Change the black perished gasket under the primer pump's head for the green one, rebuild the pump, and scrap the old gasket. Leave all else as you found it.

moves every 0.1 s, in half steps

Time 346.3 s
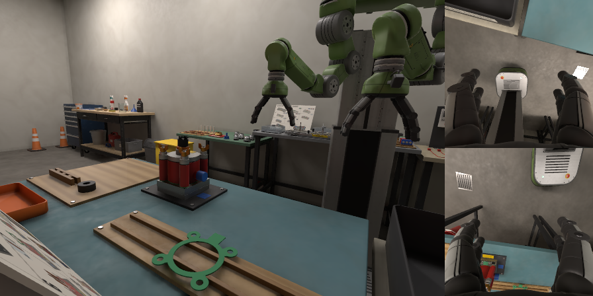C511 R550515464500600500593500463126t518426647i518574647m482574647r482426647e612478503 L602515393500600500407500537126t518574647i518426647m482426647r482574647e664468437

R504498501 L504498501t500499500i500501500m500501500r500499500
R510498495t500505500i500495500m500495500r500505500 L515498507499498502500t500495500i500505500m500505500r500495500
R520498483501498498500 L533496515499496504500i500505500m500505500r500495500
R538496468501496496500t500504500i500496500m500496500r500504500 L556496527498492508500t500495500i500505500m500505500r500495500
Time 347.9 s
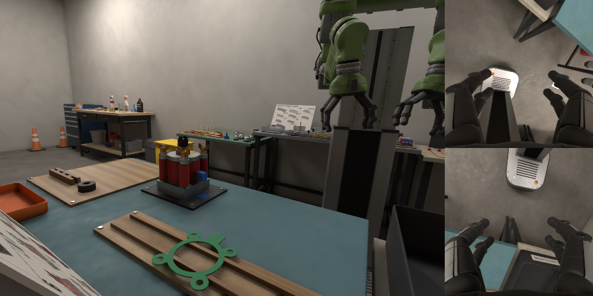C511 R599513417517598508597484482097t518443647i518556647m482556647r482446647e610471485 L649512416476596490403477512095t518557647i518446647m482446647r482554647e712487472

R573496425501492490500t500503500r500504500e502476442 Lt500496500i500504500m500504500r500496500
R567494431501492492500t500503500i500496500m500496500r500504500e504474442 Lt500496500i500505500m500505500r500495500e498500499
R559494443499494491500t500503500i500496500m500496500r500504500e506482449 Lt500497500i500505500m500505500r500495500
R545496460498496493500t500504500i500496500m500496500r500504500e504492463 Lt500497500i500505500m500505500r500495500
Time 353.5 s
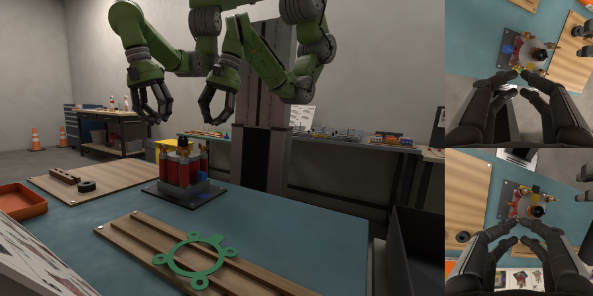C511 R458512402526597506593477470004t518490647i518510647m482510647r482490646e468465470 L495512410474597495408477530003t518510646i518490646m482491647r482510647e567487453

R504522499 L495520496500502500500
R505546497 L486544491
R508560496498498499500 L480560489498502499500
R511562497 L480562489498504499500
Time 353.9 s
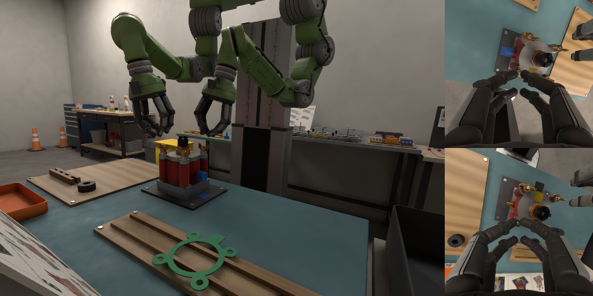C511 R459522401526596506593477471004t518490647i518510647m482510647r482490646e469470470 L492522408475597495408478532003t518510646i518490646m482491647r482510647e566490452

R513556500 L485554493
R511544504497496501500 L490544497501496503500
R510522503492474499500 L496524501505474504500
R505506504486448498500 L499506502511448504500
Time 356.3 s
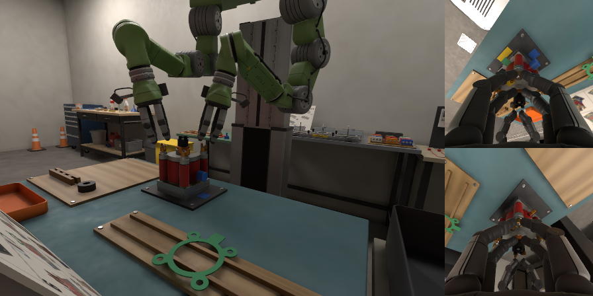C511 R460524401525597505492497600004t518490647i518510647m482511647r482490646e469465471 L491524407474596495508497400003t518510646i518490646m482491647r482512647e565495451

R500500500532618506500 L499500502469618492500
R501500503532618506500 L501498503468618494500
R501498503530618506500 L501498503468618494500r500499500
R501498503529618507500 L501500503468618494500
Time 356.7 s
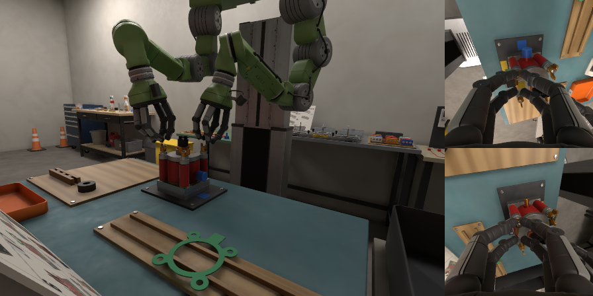C511 R459524401525597505570478568004t518490647i518510647m482510647r482490646e469469471 L491524407475597495430478432003t518510646i518490646m482491647r482511647e566493452

R501500503531618508500 L501498503468618494500
R502500501532618506500e499510496 L502498501468618494500
R502500501532618506500 L502500501468618494500
R502502501530618506500 L499504502468618494500
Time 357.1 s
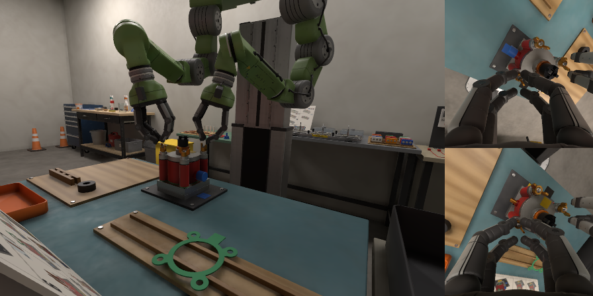C511 R460524401525597505596476486004t518490647i518510647m482510647r482490646e469473470 L491524407475597495404476515003t518510646i518490646m482491647r482510647e566490452

R507518504530618506500 L496520501470618494500
R511534506530610506500 L492534499472610495500
R508528502520570504500 L494528500482570496500
R504510501506526502500 L497510501492528499500
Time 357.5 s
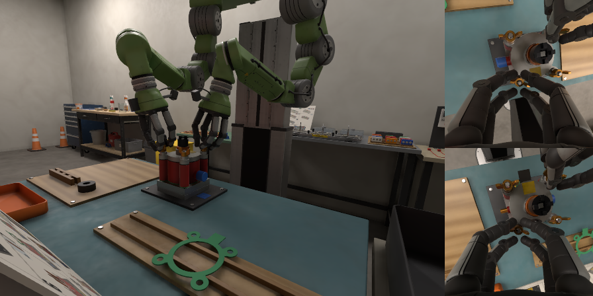C511 R461529401525597506569486429004t518490647i518510647m482510647r482490646e470479470 L490529407475597495432486572003t518510646i518490646m482491647r482510647e566490452

hold
hold
R501498503500500500500
hold
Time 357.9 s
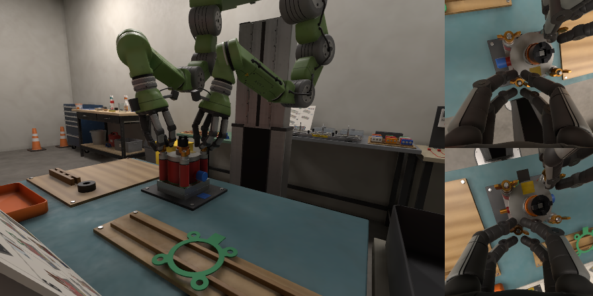C511 R461529402525597505568486428004t518490647i518510647m482510647r482490646e470479471 L490529407474597495432486572003t518510646i518490646m482491647r482510647e567490453

R499500502494474498500 L501498503506474502500
R499500502480428496500 L499498502518428504500
R499498502472396495500 L499498502528394505500
R499498502468384494500 L501498503532384506500
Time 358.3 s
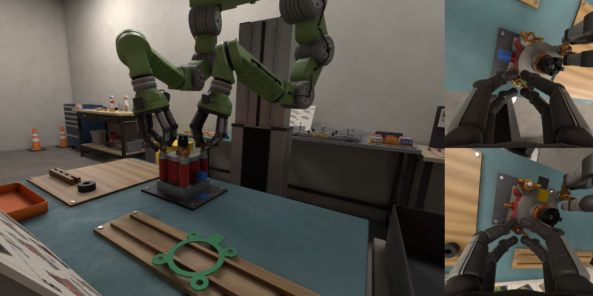C511 R461529402525597505594477476004t519490647i518510647m482510647r482490646e470478471 L490529407475597495406477524003t518510646i518491646m482491647r482510647e566491452

R499498502468382494500 L501500503532382506500
R499500502468382494500 L501500503532382506500i500499501
R501500503470382494500 L500500500532382506500
R501498503470382494500e500476500 L500498500530380506500
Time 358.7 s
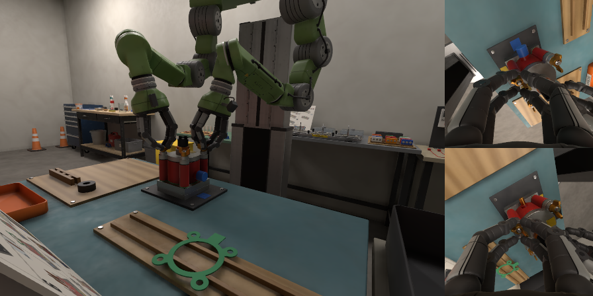C511 R461529401525597505576477561004t519490647i518510647m482510647r482490646e470474471 L490529407474597495424477440003t518510646i518490647m482491647r482510647e566493452

R501498503468382494500 L502498501530380506500
R501498503468382494500 L501498503532382506500
R501500503468380494500 L501498503532382506500
R499500502468382494500m500501500 L502500501532382506500
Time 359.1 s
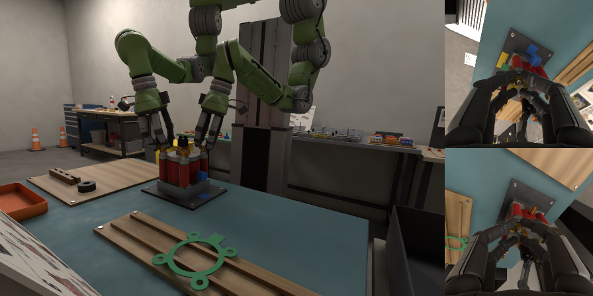C511 R461529401525597505501494600004t519490647i518510647m482509646r482490646e470470471 L490529407474597495498494400004t518510646i518490647m482491647r482509646e565495452

R499500502468382494500 L502500501532382506500
R499502502470382494500 L502502501532382506500r500502501
R499502502470382494500 L502502501532382506500r500503501
R499502502468382494500m500503501 L501502503532382504500
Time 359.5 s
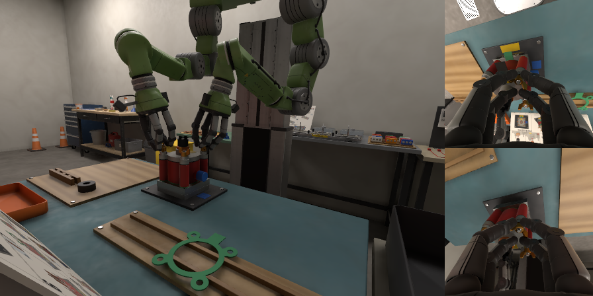C511 R461529402525597506426516565004t518490647i518510647m482508645r482490646e470467471 L490529407474596495574516435004t518510646i518490647m482491647r482508646e565496451

R496490501480434496500m500504502 L503490503518434502500r500505502
R492468499506524502500e497482497 L509470505494524498500
R492462499523592506500m500503501 L511464506476592496500r500503501
R496476501530616506500m500501500 L507478504470616494500r500501500
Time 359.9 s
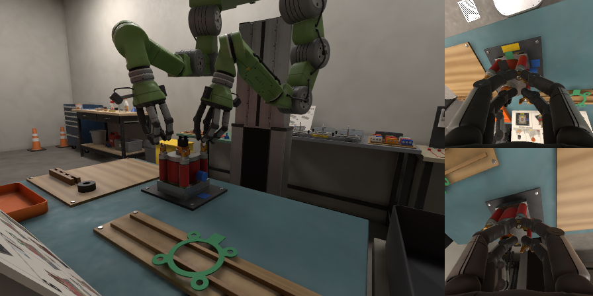C511 R459524401525597505442511581004t518490647i518510647m482512647r482490646e469464471 L491524408474597495557511419004t518510646i518490647m482491647r482512647e565495451

R499494502532618506500m500499500 L504494501468618494500r500499499
R501500503532618506500m500498499 L500500500468618494500r500498499
R502500501532618506500 L500500500468618494500
R502498501532618506500 L499498502468618494500
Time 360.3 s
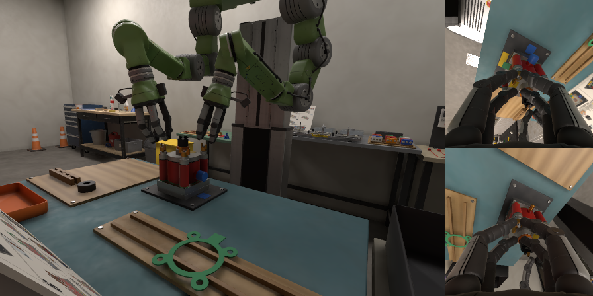C511 R459524401526597505524488596004t518490647i518510647m482510646r482490646e469468471 L491524407475597495476489404004t518510646i518490647m482491647r482511647e565493451

R499498502531618508500 L501498503468618494500
R501500503531618508500 L501500503468618494500
R501500503532618506500 L501498503468618494500
R501498503530618506500 L501500503468618494500
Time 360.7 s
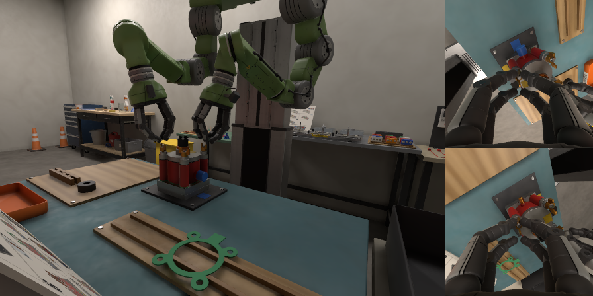C511 R459524401525597505588475540004t518490647i518510647m482510646r482490646e469472470 L491524408475597495412475460004t518510646i518490647m482491647r482510647e566491452

R501498503530618506500 L501500503470618494500
R501500503532618506500 L502500501470618494500
R504510501532616506500 L498510499468618494500
R510530503532616506500e502528501 L492528499468618496500
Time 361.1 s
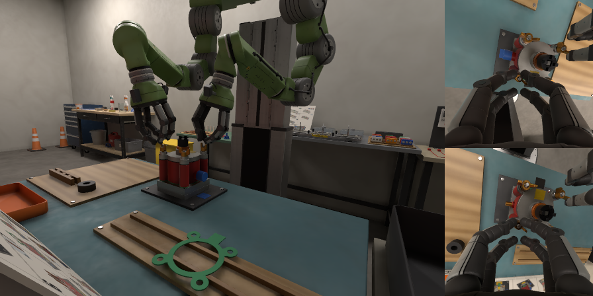C511 R460525401525597505587480454004t518490647i518510647m482510646r482490646e469477470 L491525407475597495414480546004t518510646i518490647m482491647r482510647e567488452

R510534503523592506500 L491532501476592496500
R506518502511548504500 L497518501488546498500
hold
hold
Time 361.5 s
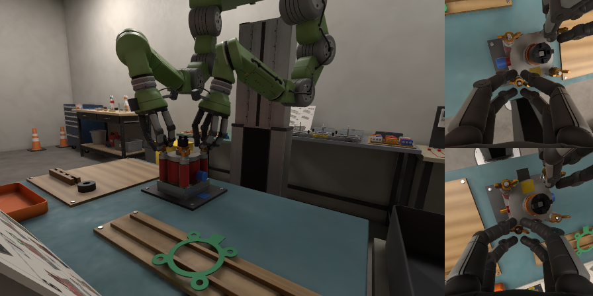C511 R461529401525597505568486428004t518490647i518510647m482510646r482490646e470481470 L490529407475597495432486572004t518510646i518490647m482491647r482510647e567489453

L501500503
L501500503500500500500
R501500503498492499500 L499500502502492501500
R501500503489452496500 L499500502512452502500
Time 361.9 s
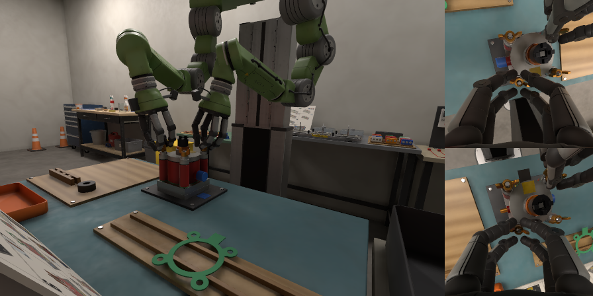C511 R461529401525597505572485433004t518490647i518510647m482510646r482490646e470481470 L490529407475597495428484568004t518510646i518490647m482491647r482510647e567489453

R501500503477408494500 L499498502523410506500
R499498502470386494500 L501498503530388506500
R499498502468382494500 L501500503532382506500
R501498503468382494500 L501500503530382506500
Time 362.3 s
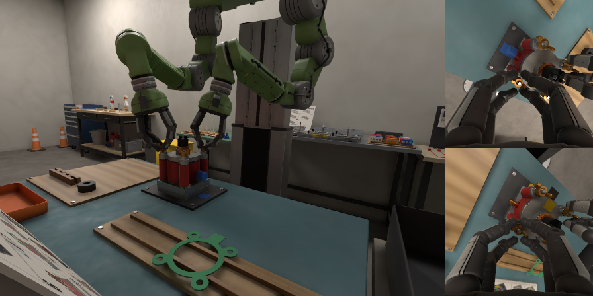C511 R461529402525597505596474510004t519490647i518510647m482510646r482490646e470478471 L490529407474597495404474491003t518510646i518491647m482491647r482510647e566491452

R501498503468382494500 L501498503530382506500i500499500
R501498503468382494500 L502498501532382506500
R501498503469382492500 L500498500532382506500r500499500
R499498502468382494500m500501501 L500498500530380506500
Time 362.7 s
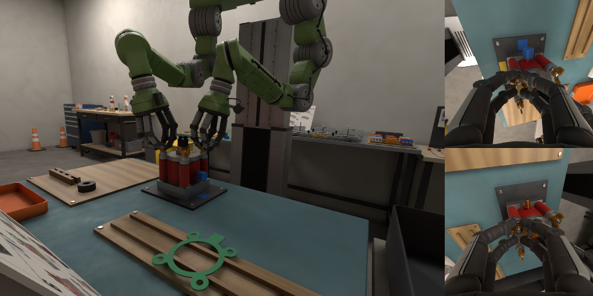C511 R461529401526596505552481584004t519490647i518510647m482509646r482490646e470475471 L490529407475597495447482417004t518510646i518490647m482491647r482509646e566493452

R499498502468382494500e500478500 L502500501530382506500
R501500503468382494500 L501500503532382506500
R501502503468382494500 L502500501532382506500
R499502504468382494500m500503501 L502500501532382506500r500502501
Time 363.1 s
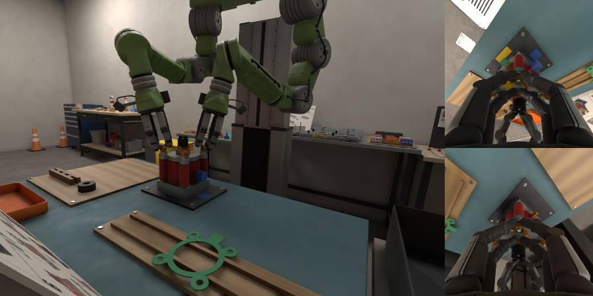C511 R461529401526596505470503595004t518490647i518510647m482508646r482490646e470470471 L490529407474597495529502404004t518510646i518490647m482491647r482508646e565495451

R499502504468382494500 L501502503532382506500
R499502502468382494500 L501502503532380506500
R497496501472398495500m500504502 L503498503528396505500r500504501
R494478500494476500500m500504501 L507480504508476501500
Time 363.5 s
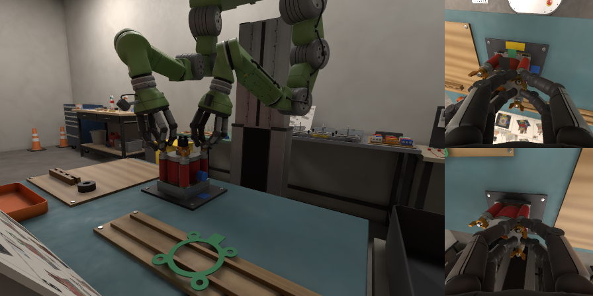C511 R461528402526596505414520547004t518490647i518510647m482510647r482490646e470468471 L490528407475597495586520452004t518510646i518490647m482491647r482510647e565497451

R490462499515564505500m500503501 L511464504484564497500r500503501
R494468498527608507500 L510470503470610494500
R499488502532618506500m500499500 L503488503468618494500r500499500
R501498503532618506500m500498499e499510496 L501498503468618494500
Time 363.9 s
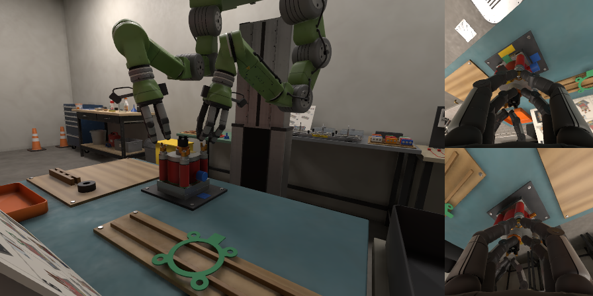C511 R459524401525597505471502596004t518490647i518510647m482512648r482490646e469468471 L491524408474597495529502404004t518510646i518490647m482491647r482511647e565494451

R500500500532618506500 L500498500468618494500
R502500501532618506500 L500500500468618494500
R501498503532618506500 L499500502468618494500
R501498503531618508500 L501498503468618494500
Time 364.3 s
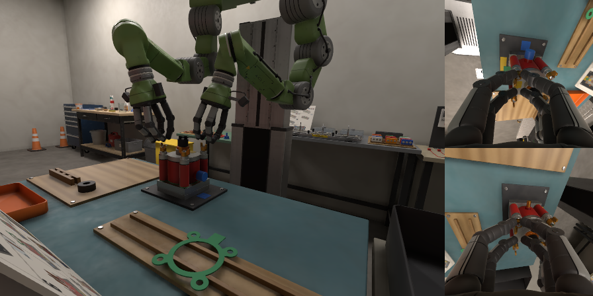C511 R459524401526597506553481583004t518490647i518510647m482511647r482490646e469471470 L491524407474597495446481418004t518510646i518490647m482491647r482511647e566492452

R499498502531618508500 L503498503468618494500
R501500503530618506500 L501498503468618494500
R501500503530618506500 L501500503468618494500e505480504
R501500503532618506500 L499498502468618494500
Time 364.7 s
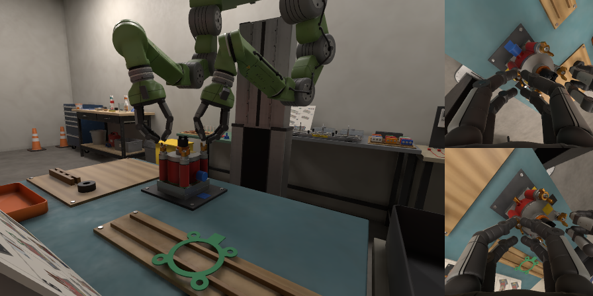C511 R459524401526597505596474508004t518490647i518510647m482511647r482490646e469476470 L491524407475597495404474492004t518510646i518490647m482491647r482511647e567489452

R502502501532618506500 L500502500468618494500
R508520502532618506500 L496520501468618494500
R510534503530610506500 L492536499472610495500
R507526504518568504500 L494528500482570496500
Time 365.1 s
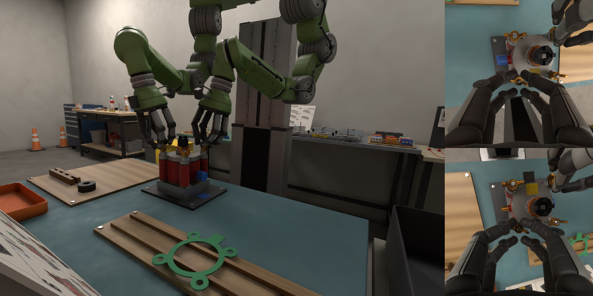C511 R461529402526596506572485432004t518490647i518510647m482511647r482490646e469482470 L490529407475597495429485568004t518510646i518490647m482491647r482510647e567487453

R504510501506526502500 L497508501492528499500
L501498503
hold
hold
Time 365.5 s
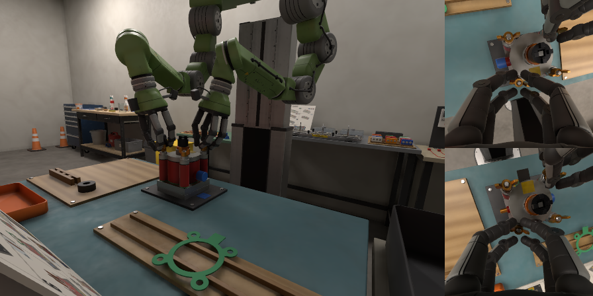C511 R461529401525597505568486428004t518490647i518510647m482511647r482490646e469483470 L490529407475597495432486572004t518510646i518490647m482491647r482511647e567487453

R501498503
R501498503494474498500 L499500502508474502500
R501498503482430496500 L499500502520428504500
R499498502472396495500 L502500501528394505500
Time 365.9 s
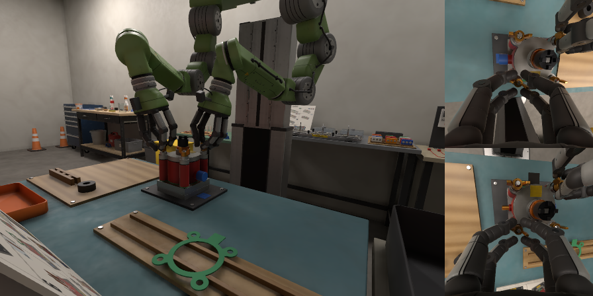C511 R461529402526597506587479456004t519490647i518510647m482511647r482490646e469482470 L489529407474596495413479545004t518510646i518490647m482491647r482510647e567488453

R499500502468382494500 L502498501530382506500
R501500503468382494500 L501498503532382506500
R501498503468382494500 L499498502532382506500
R501498503468382494500m500499500e501476503 L499500502532382506500
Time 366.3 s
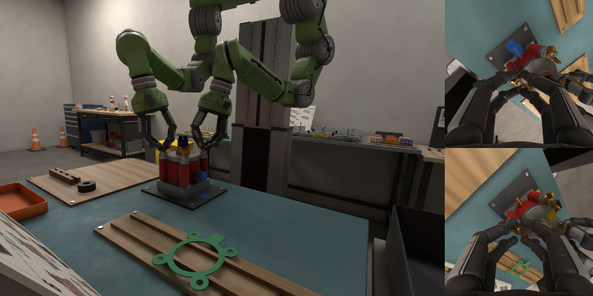C511 R461529401525597505587475542004t519490647i518510647m482510647r482490646e470479471 L490529407474597495413475459003t518510646i518490646m482491647r482510647e567490452

R501498503468382494500 L501500503530382506500r500500499
R501498503468382494500 L502498501530382506500
R501498503468382494500 L502498501532382506500
R499500502468382494500 L502498501532382506500
